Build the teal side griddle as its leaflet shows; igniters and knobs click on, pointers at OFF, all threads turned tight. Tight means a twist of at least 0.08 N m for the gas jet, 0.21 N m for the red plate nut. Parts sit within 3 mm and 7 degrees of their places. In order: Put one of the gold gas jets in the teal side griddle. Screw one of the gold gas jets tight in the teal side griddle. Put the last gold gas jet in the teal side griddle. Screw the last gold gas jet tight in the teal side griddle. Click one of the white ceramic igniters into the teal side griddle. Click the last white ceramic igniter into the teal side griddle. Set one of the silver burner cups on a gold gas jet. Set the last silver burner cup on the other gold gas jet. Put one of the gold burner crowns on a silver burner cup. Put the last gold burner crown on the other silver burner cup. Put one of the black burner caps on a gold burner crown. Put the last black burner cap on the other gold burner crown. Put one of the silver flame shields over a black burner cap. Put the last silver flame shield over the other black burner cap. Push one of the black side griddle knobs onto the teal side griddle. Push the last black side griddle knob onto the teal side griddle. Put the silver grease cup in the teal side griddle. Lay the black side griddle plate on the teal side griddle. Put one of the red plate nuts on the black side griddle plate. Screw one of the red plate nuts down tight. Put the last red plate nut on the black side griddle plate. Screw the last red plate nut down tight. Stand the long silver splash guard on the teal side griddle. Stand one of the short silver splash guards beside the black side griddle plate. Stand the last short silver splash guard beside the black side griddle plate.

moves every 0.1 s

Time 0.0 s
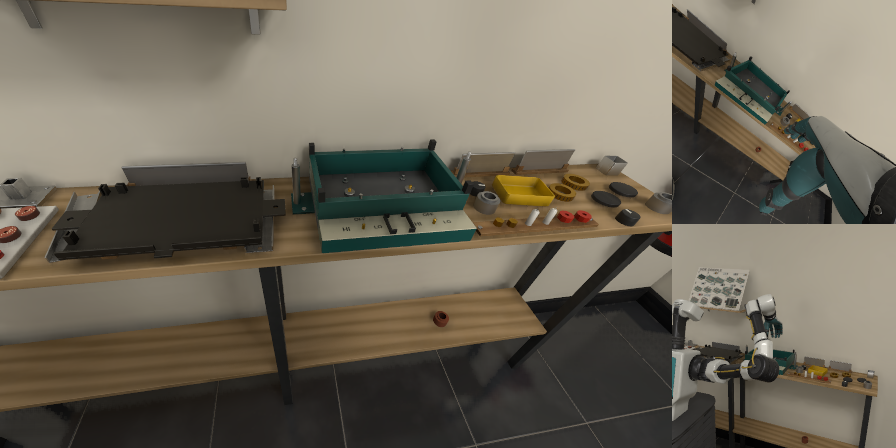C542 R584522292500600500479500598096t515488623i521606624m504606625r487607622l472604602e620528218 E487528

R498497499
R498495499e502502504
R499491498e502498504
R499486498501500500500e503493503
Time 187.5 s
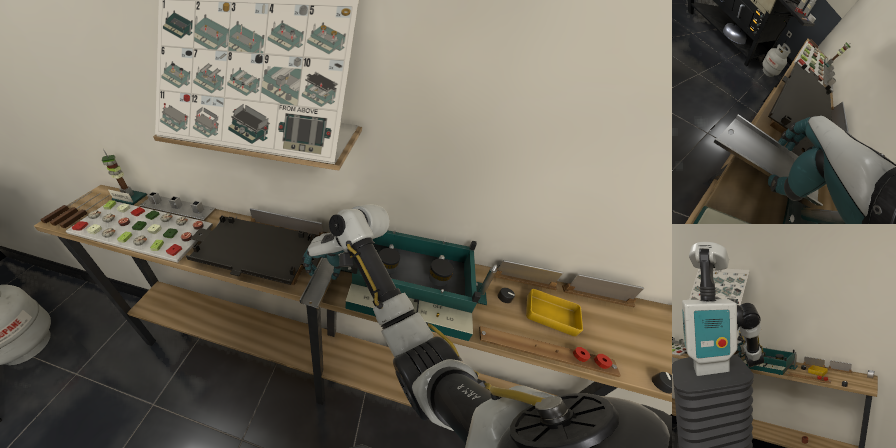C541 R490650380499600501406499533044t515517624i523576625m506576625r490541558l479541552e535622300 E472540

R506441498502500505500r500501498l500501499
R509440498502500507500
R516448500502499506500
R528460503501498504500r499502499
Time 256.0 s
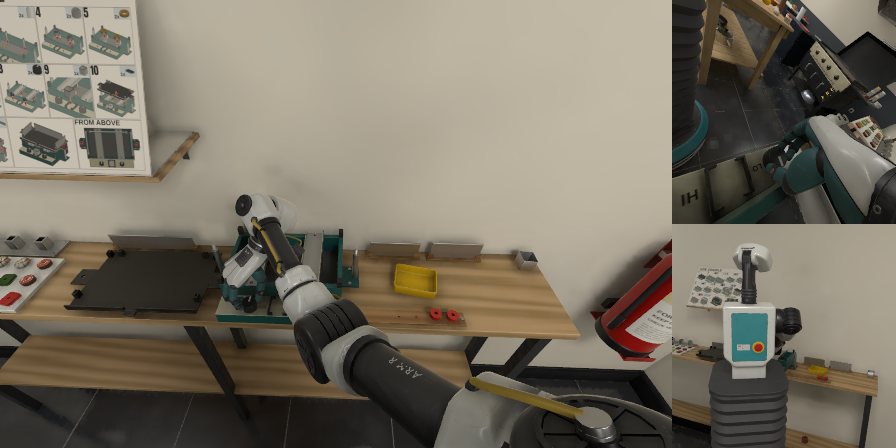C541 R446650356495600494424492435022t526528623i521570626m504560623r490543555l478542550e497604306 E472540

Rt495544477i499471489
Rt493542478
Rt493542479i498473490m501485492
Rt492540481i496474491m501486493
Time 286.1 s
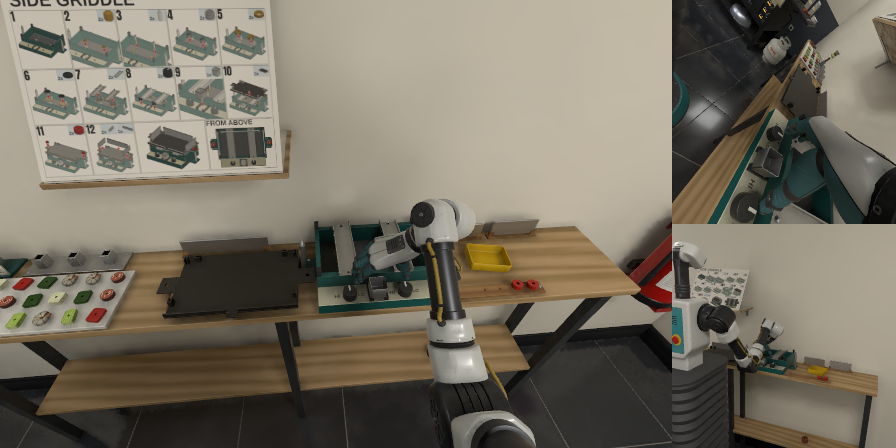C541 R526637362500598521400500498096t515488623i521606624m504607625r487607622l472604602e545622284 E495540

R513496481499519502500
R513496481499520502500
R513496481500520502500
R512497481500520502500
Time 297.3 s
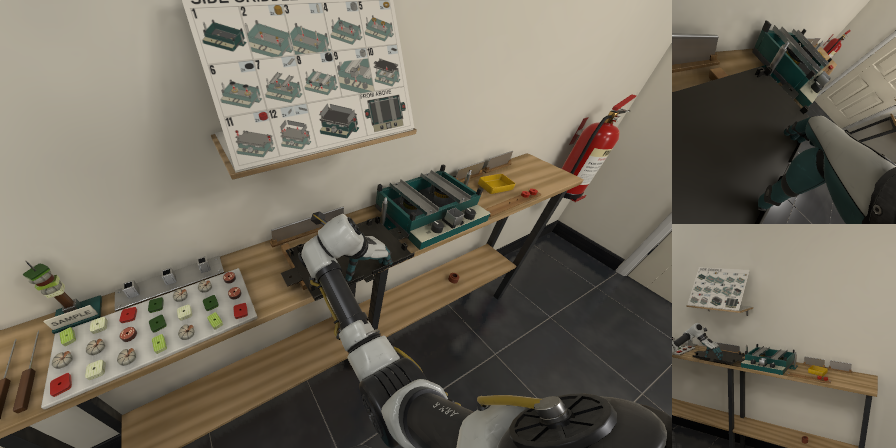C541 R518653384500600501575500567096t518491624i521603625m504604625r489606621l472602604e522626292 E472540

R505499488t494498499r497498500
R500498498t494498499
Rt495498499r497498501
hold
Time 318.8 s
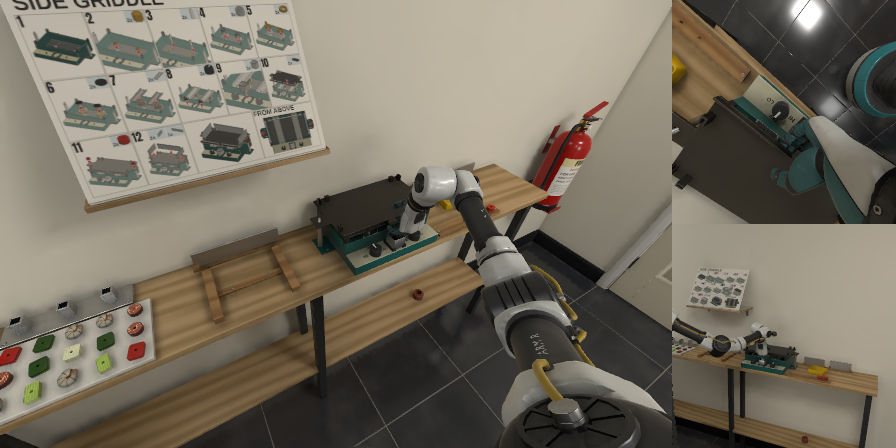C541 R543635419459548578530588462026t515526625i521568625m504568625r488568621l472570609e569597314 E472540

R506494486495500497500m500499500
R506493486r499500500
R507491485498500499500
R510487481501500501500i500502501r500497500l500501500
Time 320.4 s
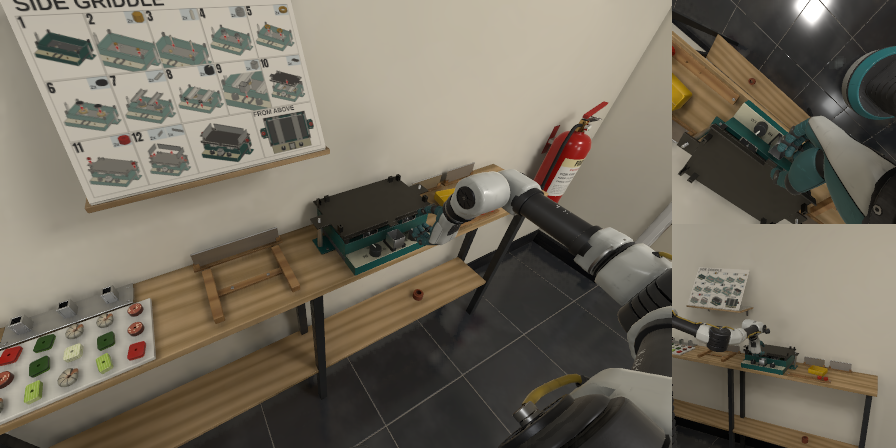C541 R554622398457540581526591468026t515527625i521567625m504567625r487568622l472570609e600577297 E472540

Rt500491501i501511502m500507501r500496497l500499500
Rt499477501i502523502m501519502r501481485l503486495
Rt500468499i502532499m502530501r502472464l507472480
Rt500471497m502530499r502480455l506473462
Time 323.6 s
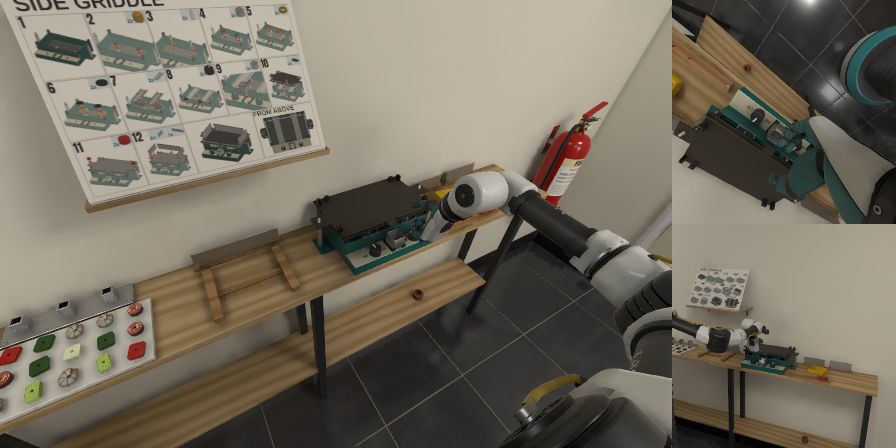C541 R548619399453533582514594470041t515519624i524575626m506575626r490540566l478539560e600578297 E472540

R476485500502502517500
R474481500502503520500
R473478501502504522500
R474475501501505524500
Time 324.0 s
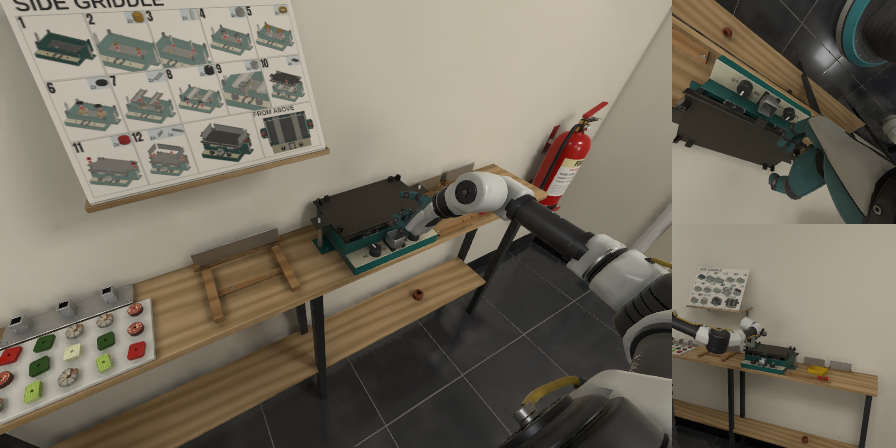C541 R538611399450517585485595473041t515519624i524575626m506575626r490540566l478539560e600579297 E472540

R475473502501506526500
R478470503500508528500
R481468504499510531500
R486467505498511532500
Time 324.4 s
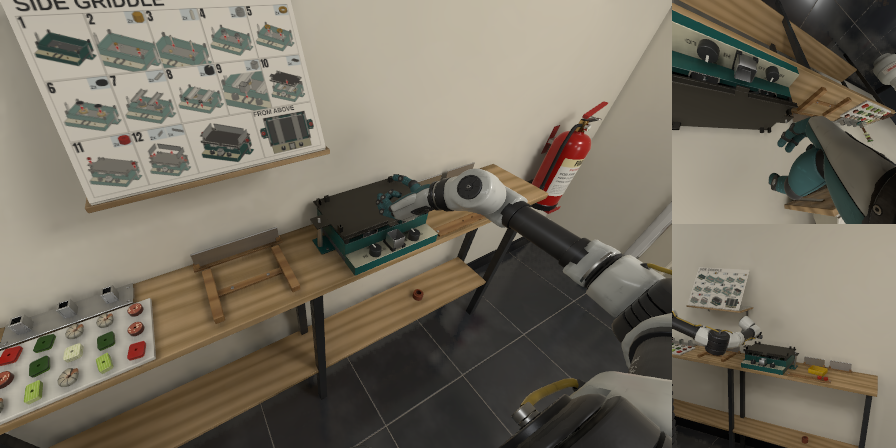C541 R530599401458499591446581476041t515519624i524575626m506575626r490540566l478539560e600580296 E472540

R492468507497513533500
R499469509495515533500
R505472511493516534500
R511478512491517534500
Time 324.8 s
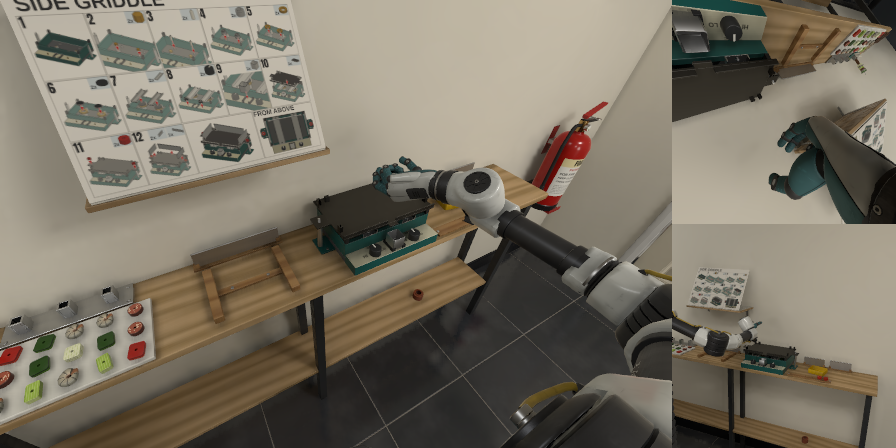C541 R532587405480492598412546486041t515519624i524575626m506575626r490540566l478539560e600581294 E472540

R517485514489519534500
R521492513486520534500
R525500513484521533500
R527509511483521531500
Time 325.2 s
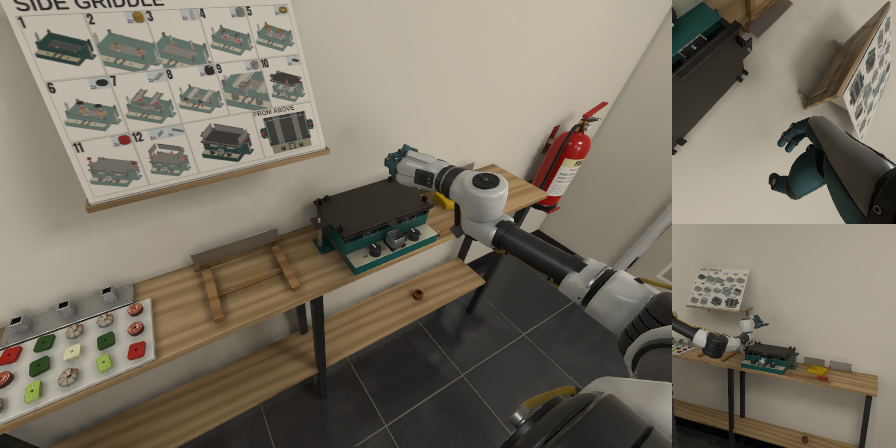C541 R543586411508510599400500508041t515519624i524575626m506575626r490540566l478539560e600583293 E472540

R529518509481522530500
R528526505479522528500e499510495
R527532502478522527500
R524537497477520525500
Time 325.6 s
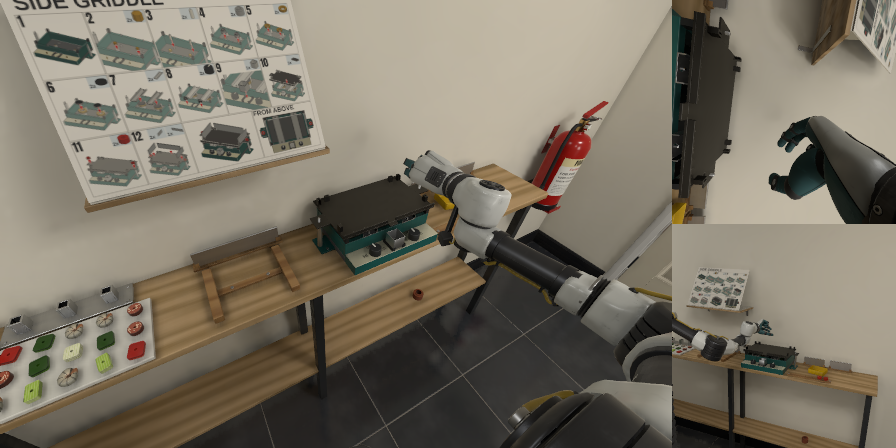C541 R555599412525544586414470541041t515519624i524575626m506575626r490540566l478539560e600586291 E472540

R521542492476520523500
R518543488476519522500
R514542485476518520500
R511540483477517519500
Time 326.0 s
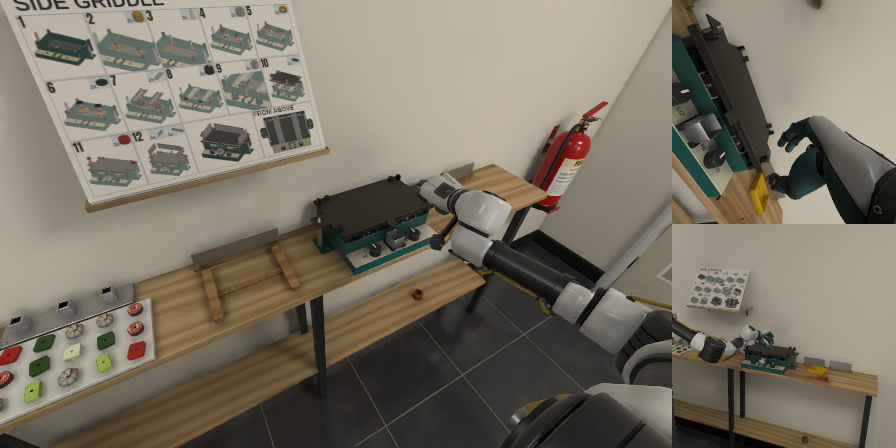C541 R562618407526577558439466571041t515519624i524575626m506575626r490540566l478539560e600588290 E472540

R507538481477516518500
R504535480478515516500
R502531479480513514500
R499528479481512513500
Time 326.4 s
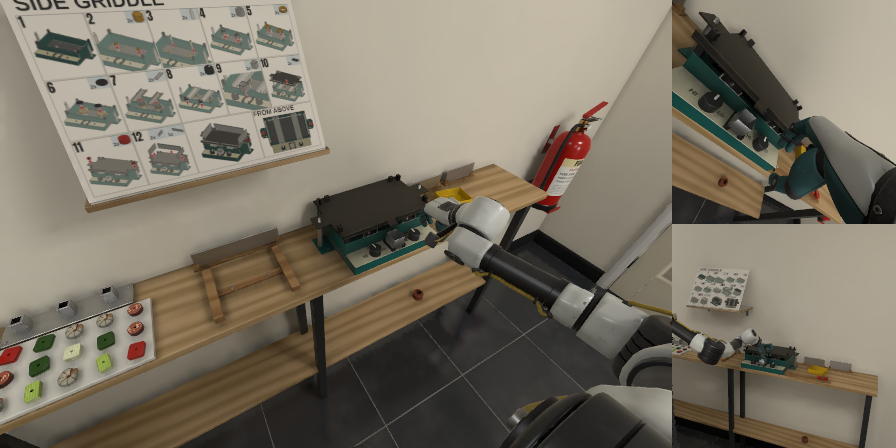C541 R564633398515595529461479590041t515519624i524575626m506575626r490540566l478539560e600589289 E472540

R498524479483510511500
R496520481485509510500
R496516482487507508500
R496512485489506506500
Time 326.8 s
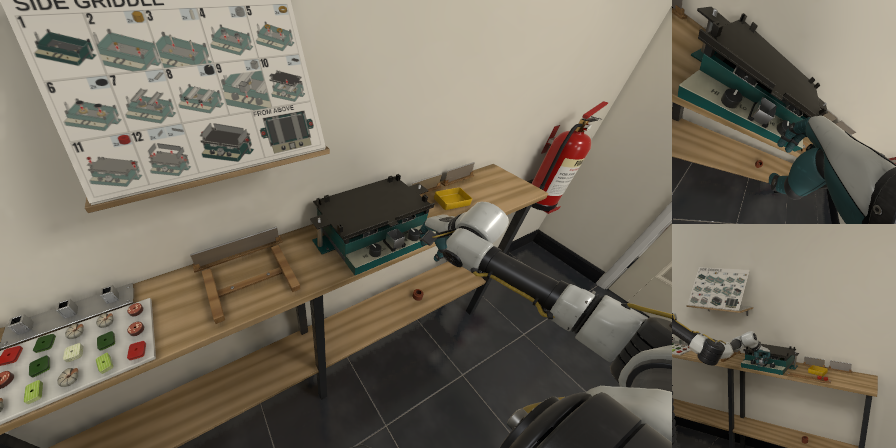C541 R562642390504600508474493596041t515519624i524575626m506575626r490540566l478539560e599590288 E472540

R497509488491504504500
R497506491494503503500
R498502494497502502500
R499500497
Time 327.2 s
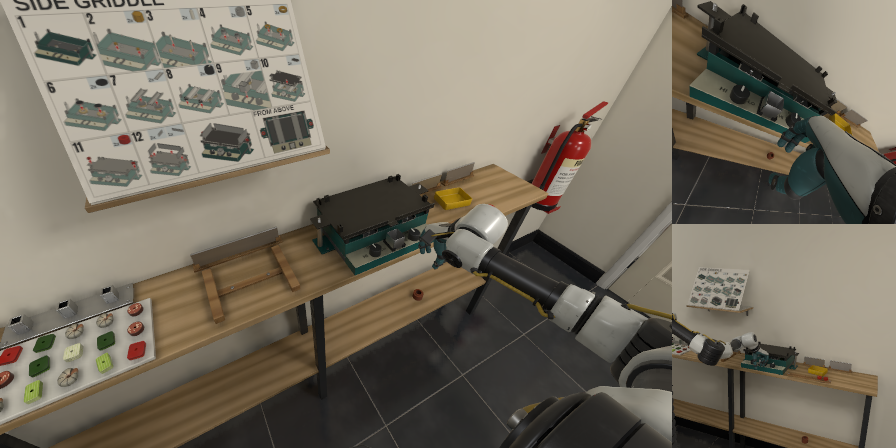C541 R561645386500600500478500598041t515519624i524575626m506575626r490540566l478539560e599590288 E472540

hold
hold
hold
B500499500
B501494500
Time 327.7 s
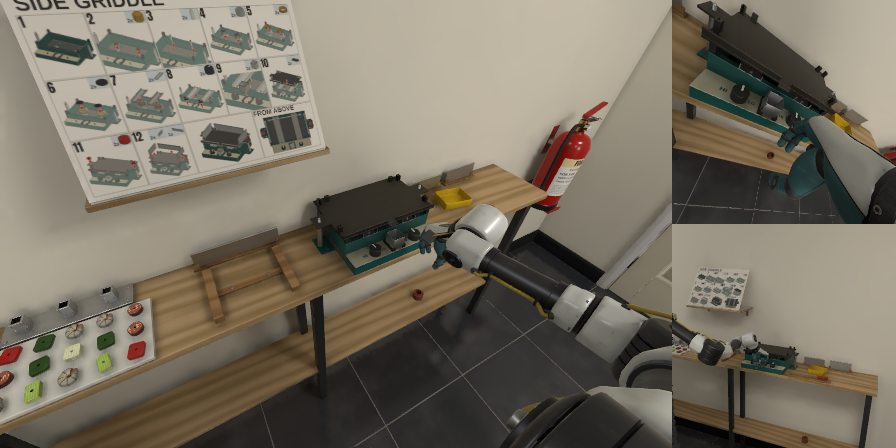C541 R561645386500600500478500598041t515519624i524575626m506575626r490540566l478539560e600590288 E472540

B503487500
B506479500
B507472500
R500500502499500500500 B508466500
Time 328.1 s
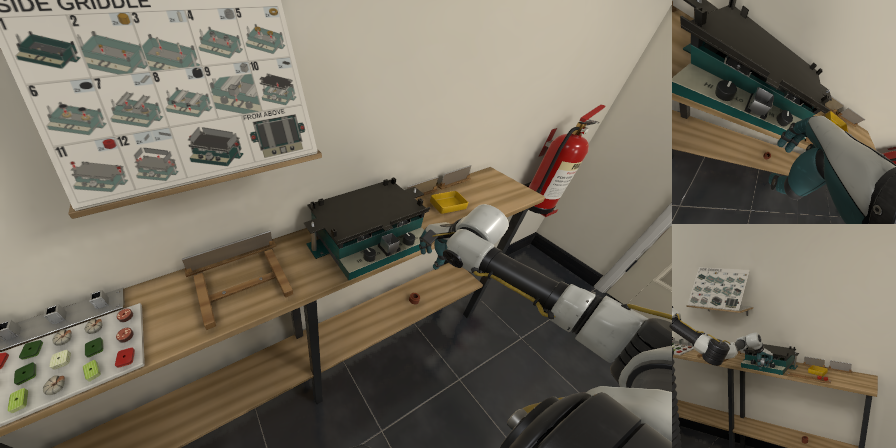C541 R562645387500600501478499598041t515519624i524575626m506575626r490540566l478539560e601590289 E472540

B510461500
B511455500
B512451500
B513448500
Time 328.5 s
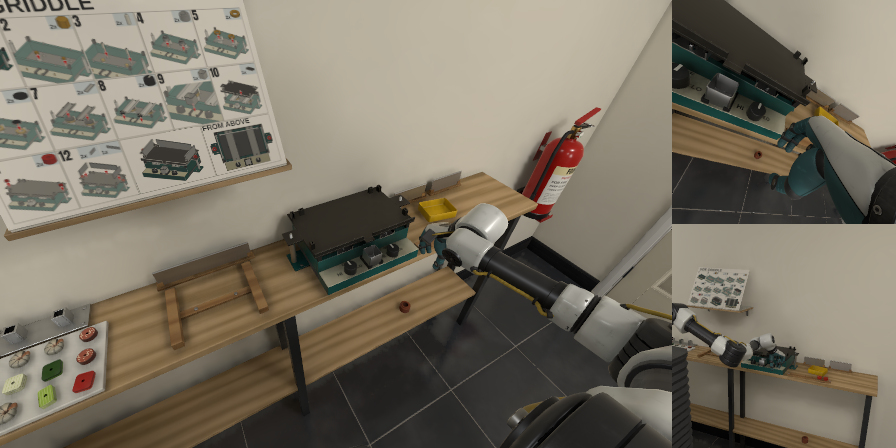C541 R562645387500600500478500598041t515519624i524575626m506575626r490540566l478539560e600591289 E472540

B514446500
B513446500
B513445500
B513445500
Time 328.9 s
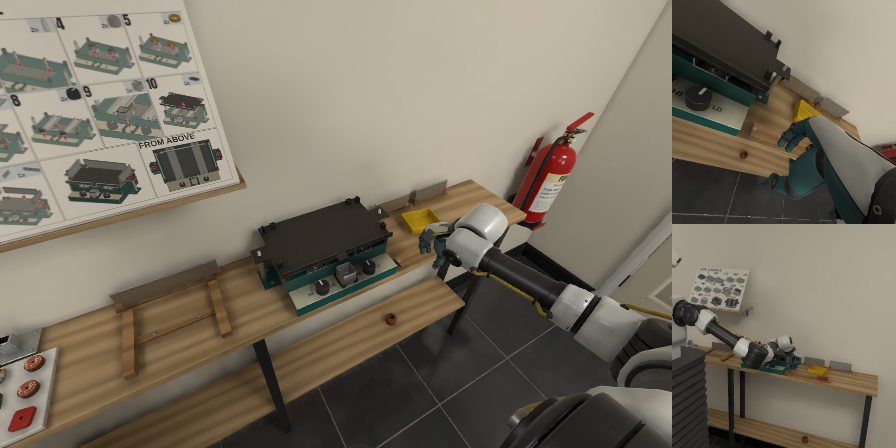C541 R561645386500600500478500598041t515519624i524575626m506575626r490540566l478539560e599591288 E472540

B513447500
B513450500
B512454500
B510458500
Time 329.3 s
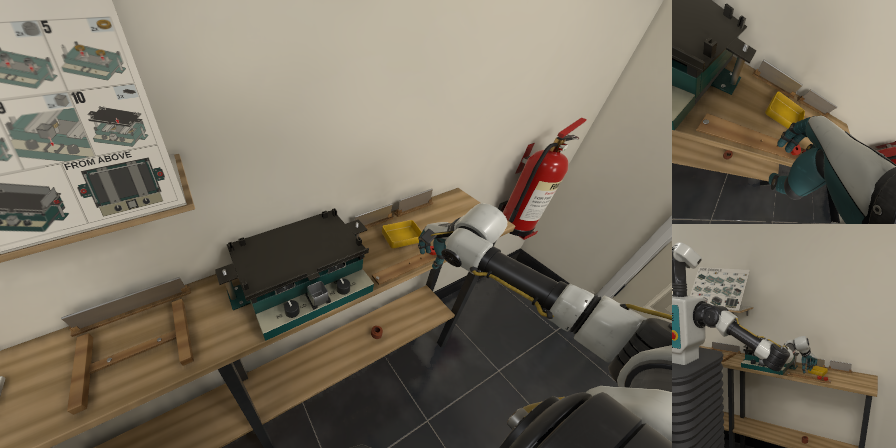C541 R561645386500600500478500598041t515519624i524575626m506575626r490540566l478539560e599591288 E472540

B508464500
B507470500
B506477500
B504484500
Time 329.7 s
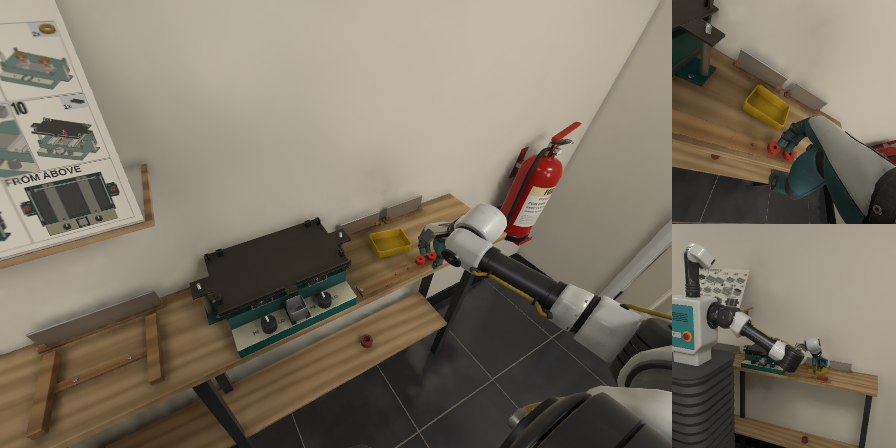C541 R560645386500600500478500598041t515519624i524575626m506575626r490540566l478539560e598591288 E472540

B502491500
hold
hold
hold
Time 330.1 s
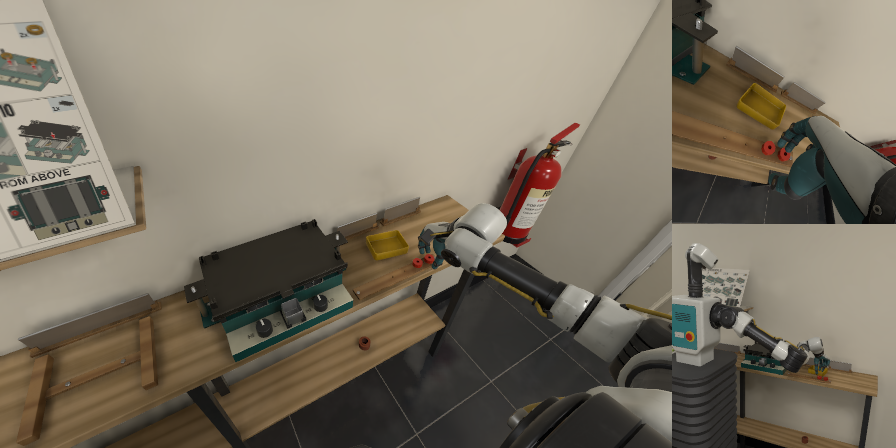C541 R561645386500600500478500598041t515519624i524575626m506575626r490540566l478539560e599591288 E472540

hold
hold
hold
hold
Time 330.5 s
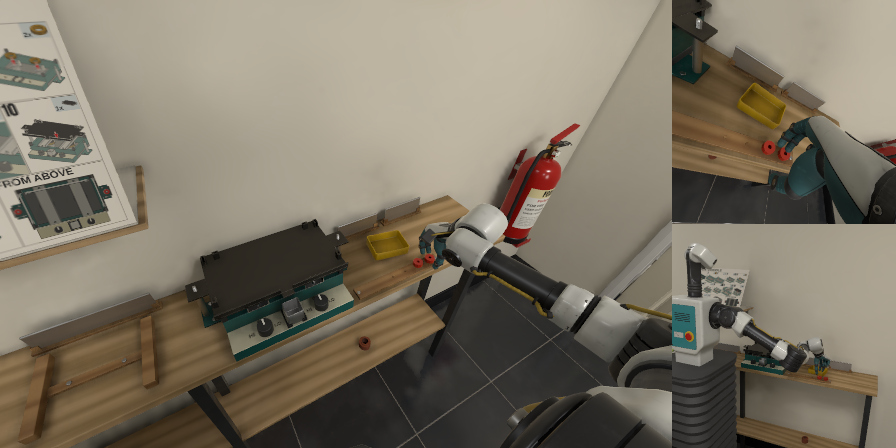C541 R561645386500600500478500598041t515519624i524575626m506575626r490540566l478539560e599591288 E472540

hold
R495506507
R491514515
R487519518
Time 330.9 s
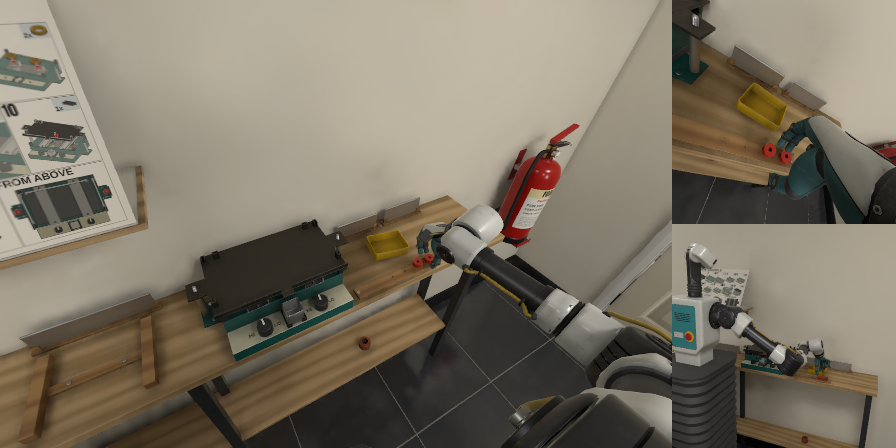C541 R560648389500600500478500598041t515519624i524575626m506575626r490540566l478539560e593599290 E472540

R488516517
R493510510
R497503504
hold
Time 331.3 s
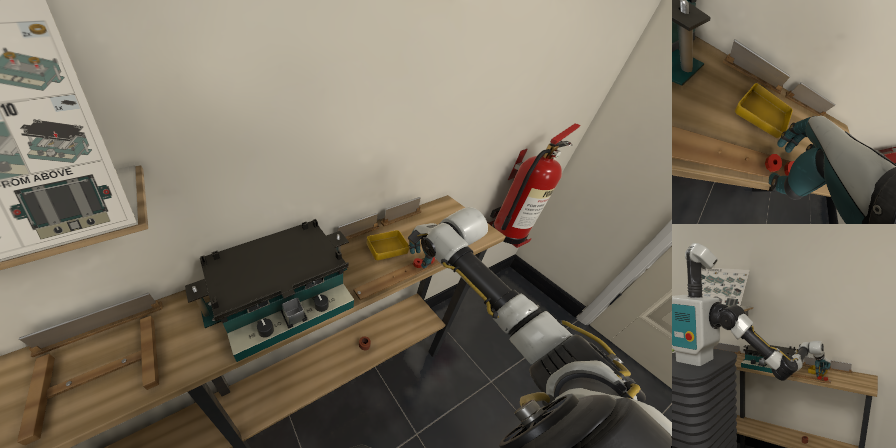C541 R557653394500600500478500598041t515519624i524575626m506575626r490540566l478539560e583608292 E472540

hold
hold
R499499499
hold
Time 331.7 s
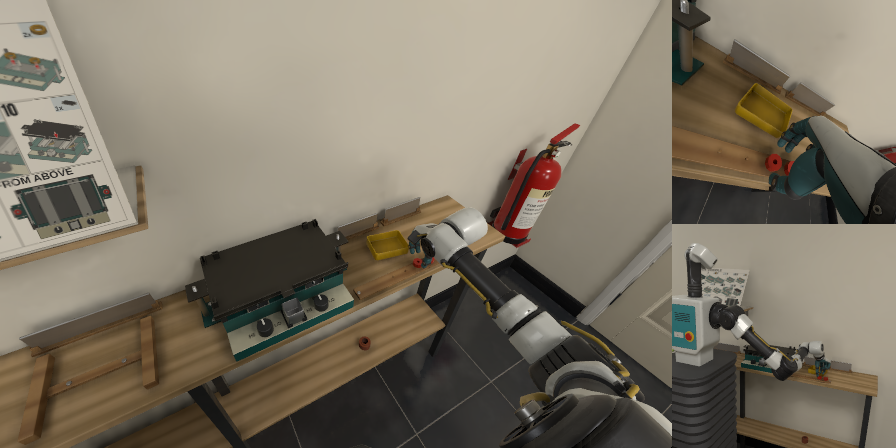C541 R557653394500600500478500598041t515519624i524575626m506575626r490540566l478539560e583608292 E472540

hold
hold
R498503499500499500500
R497509498t500507500i500493500m500493500
R497511498t500513500i500487500m500487500
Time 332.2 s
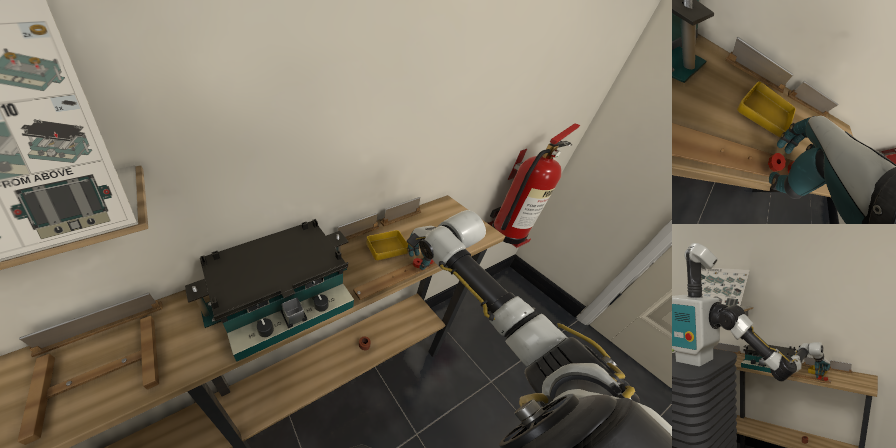C541 R556655394500600500477500597033t515523624i524571626m506571626r490540566l478539560e582609292 E472540

R499510499t500512500i500487500m500487500
Rt500503499i499498499m500499499
R499501499t500505498i499499499m500498498r500500499l500500499
Rt501514496i499495498m500494497r500500497l501500497
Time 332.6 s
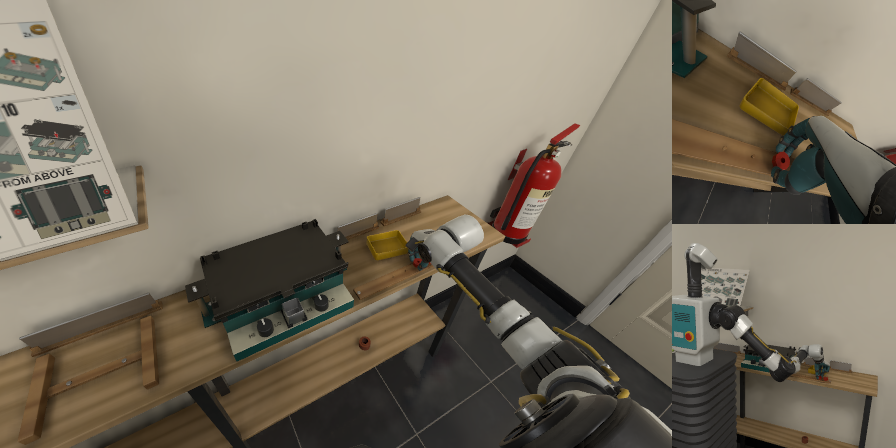C541 R556658394500600500477500597020t515529624i523564625m506566625r490540565l478539559e580611292 E472540

R499499499t502519494i499491497m500489496
Rt501518494r500500497l501501497
Rt500512496i499494498m500492497r500500497
Rt500512497r500500497l500500498
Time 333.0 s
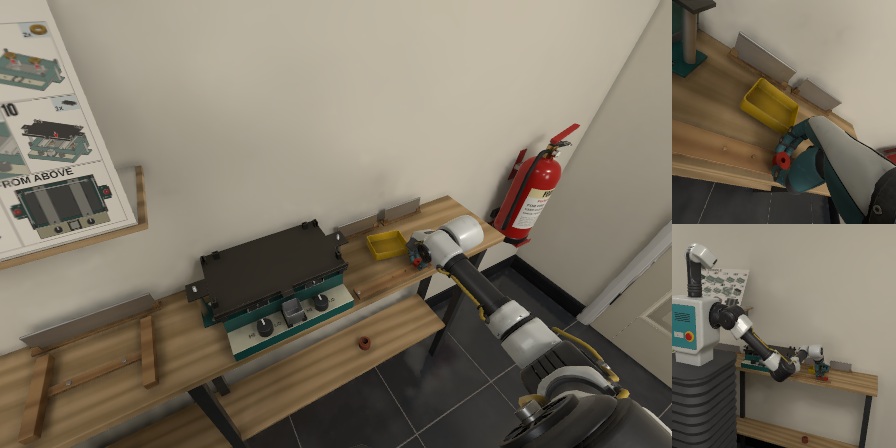C541 R556658394500600500477500597019t515530624i524562624m507565625r490540561l479540556e580611292 E472540

Rr500500497l500500498
Ri499495499r500501497l500500498
R498493499500498500500
R494484500500495500500r500501498l500501498
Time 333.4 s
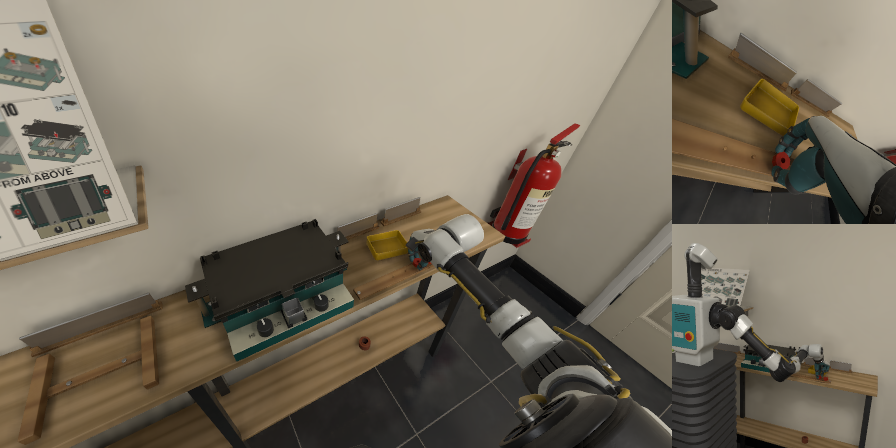C541 R556657394500600500476500597019t515530624i523562625m507565625r490541558l478540553e580611292 E472540

R487477500500491500500
R481476500501486500500
R477477500501482500500t501513496r500501499l500501499
R475478501500480500500
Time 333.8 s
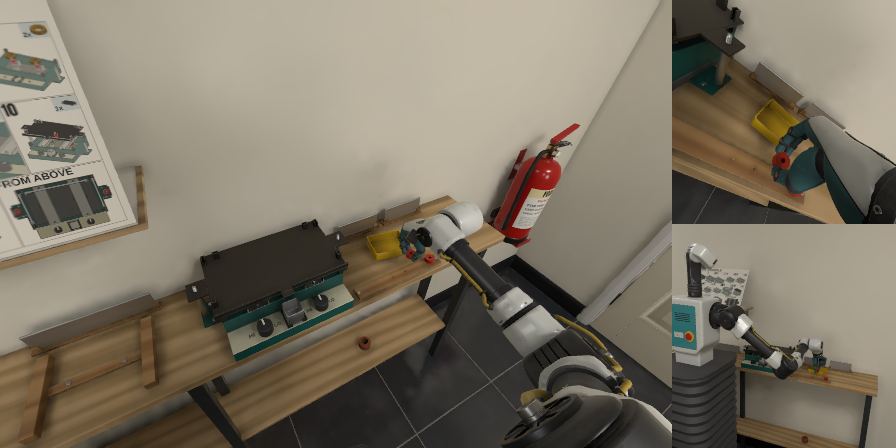C541 R549648394500600501457500590019t515530624i523562625m507565625r490541557l478541552e581608295 E472540

R474479501500480500500
R475480501500481500500i499494498r499501499
R475480501500481501500
R475480500500481501500
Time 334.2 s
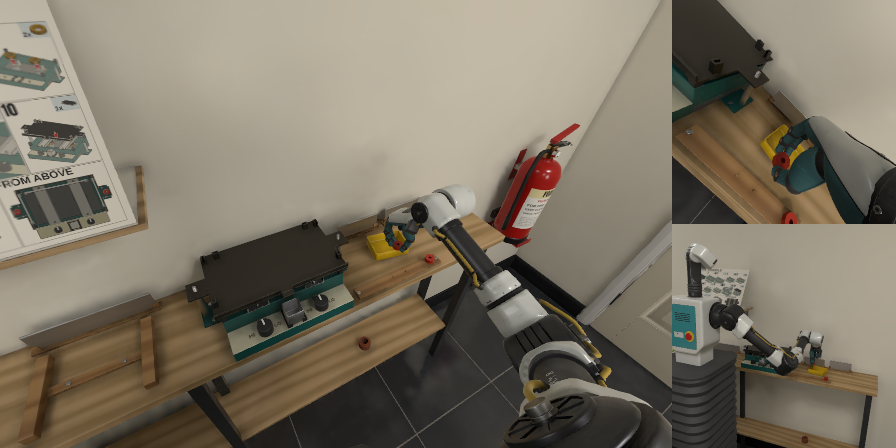C541 R539641395500600501434499575019t515530624i523562625m507565625r490542556l478542551e576607301 E472540

R475482500500481500500
R476484500500481500500
R475485501500481500500
R476486500500482500500
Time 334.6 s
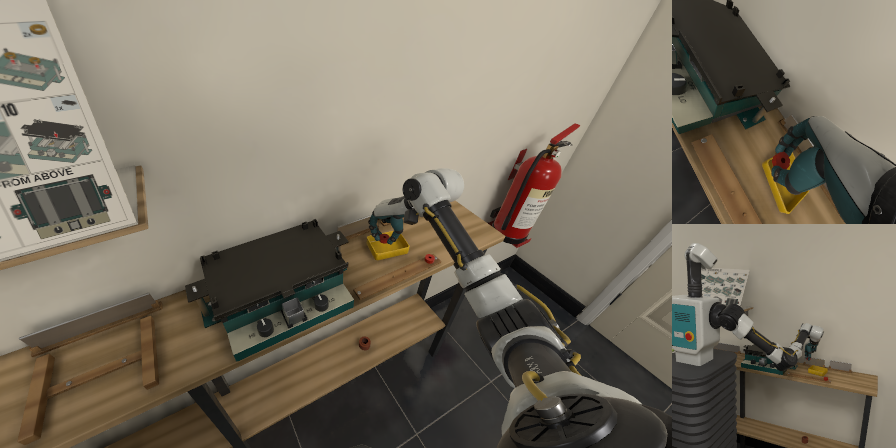C541 R529635396500600501417500555019t515530624i523562625m507565625r490542556l478542551e568607307 E472540

R475486500500482500500
R476488500500481500500
R475489500500481500500
R475490500500481500500
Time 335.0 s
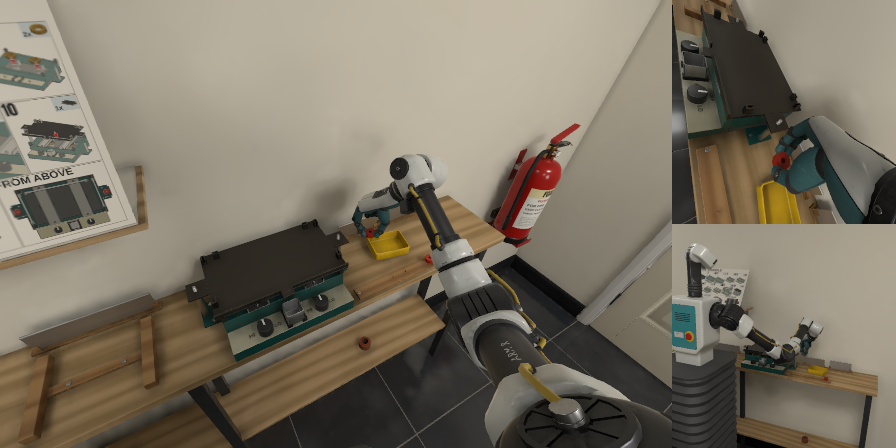C541 R520631396500600501405500532019t515530624i523562625m507565625r490542556l478542551e556605314 E472540

R476491500500481500500
R476492500500481500500
R476493500500481500500
R475494499500481500500
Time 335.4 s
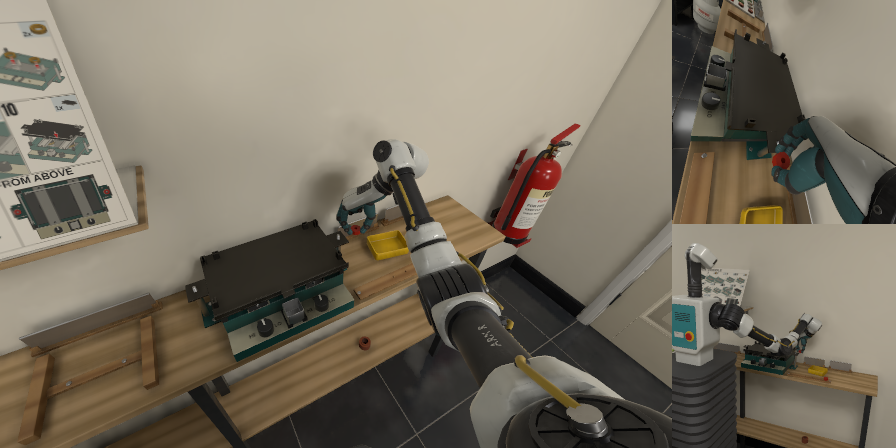C541 R510629397500600500400500506019t515530624i523562625m507565625r490542556l478542551e544600321 E472540

R475494499500481500500
R476494500501481500500
R479496500501483500500
R485502499500488500500
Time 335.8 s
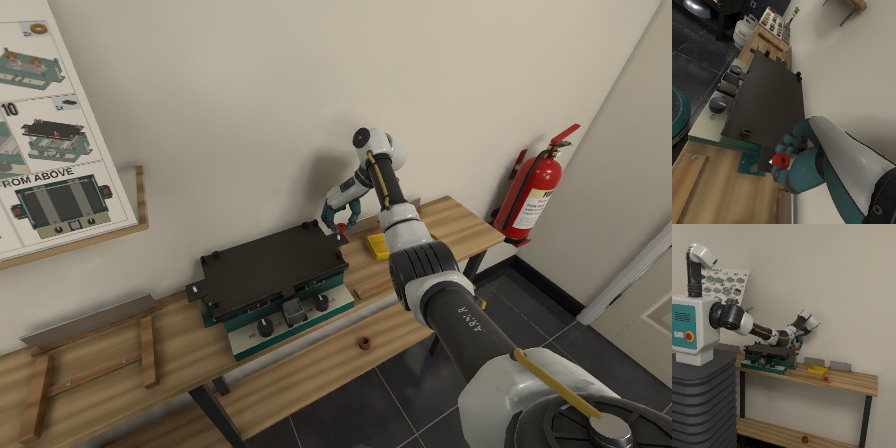C541 R502628397499600501402499481018t515530624i523562625m507565625r490542556l478542551e532592326 E472540

R491505498500493500500
R496504498
hold
hold
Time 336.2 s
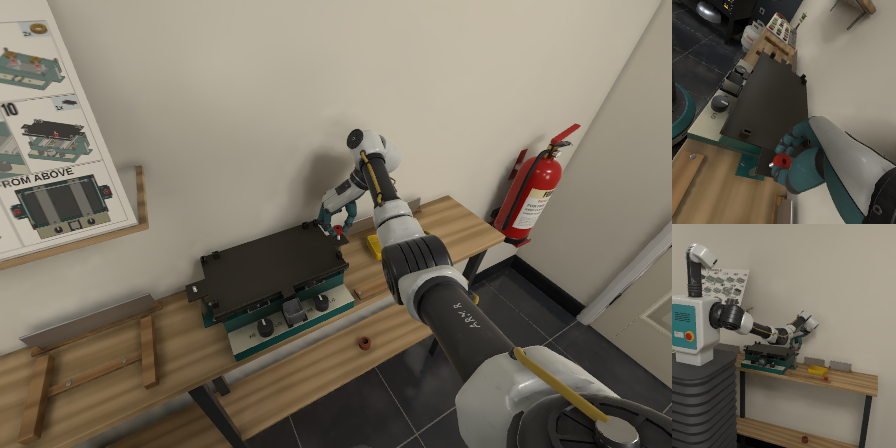C541 R500630397499600501403499477018t516530624i523561624m507565625r490542556l478542551e529590327 E472540

hold
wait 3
R500498497
hold
hold
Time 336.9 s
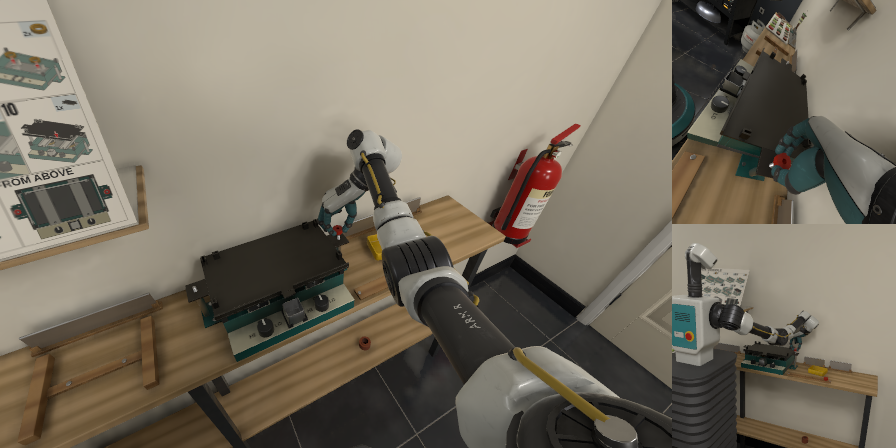C541 R500630397499600501403499477018t516530624i523560624m507565625r490542556l478542551e529590327 E472540

hold
R500498498
R501499497502500501500
R502500495t500513496i500497499r500501500
R502502495502500501500
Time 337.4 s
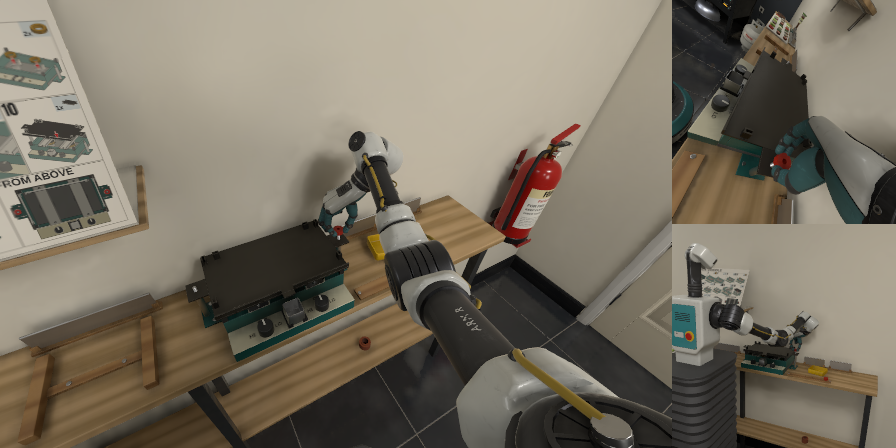C541 R500630396498600502403499477017t516530624i523560624m507565625r490543556l478542551e531592326 E472540

R500503497
R500504498
R499504498
R500505498
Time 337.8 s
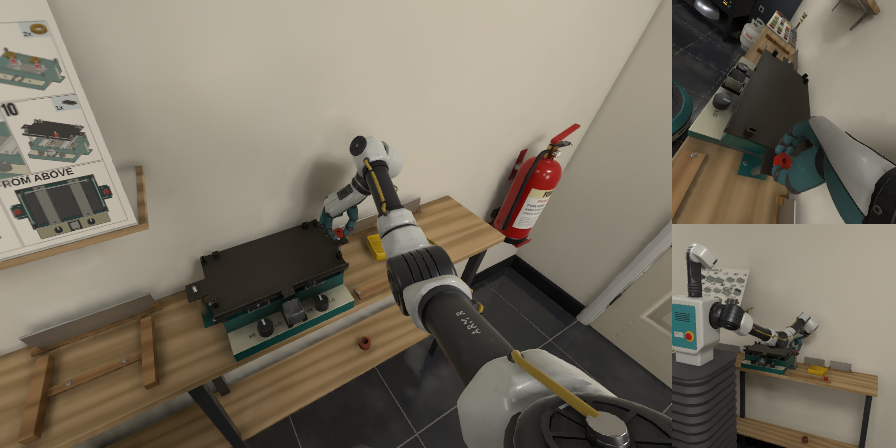C541 R501632396498600503403499477017t516530624i524561624m507565625r490543556l478542551e531594325 E472540

R500504498
Rm499491497
R500498498t501516495i499496499m499490497
hold
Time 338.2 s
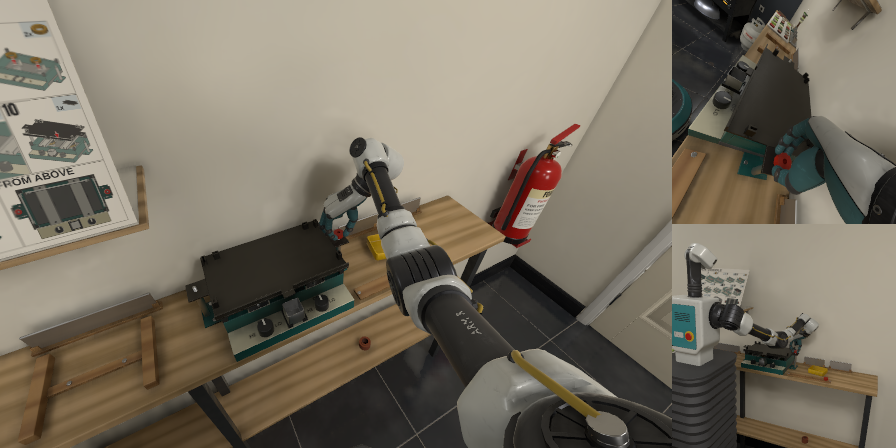C541 R501633397498600503403499477017t515530624i524560624m506565625r490543556l478542551e531594326 E472540

hold
hold
hold
hold
R500499498500517500500
